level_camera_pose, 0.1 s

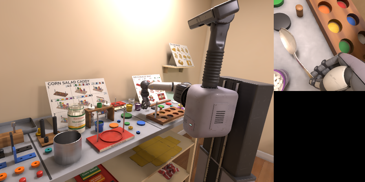R 72 408 1181, -45 78 44, 74 60 -29, 0, tips 13 31 104, 19 43 104, 5 42 104, -9 36 47. Base. Camera 1317, 1 23 97, 100 -6 0
R518602545455578544574560471000t500500500i500500500m500500500r500500500 B500500500

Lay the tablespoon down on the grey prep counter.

R518607545458577548574560469000t501511496i498493497m500497499
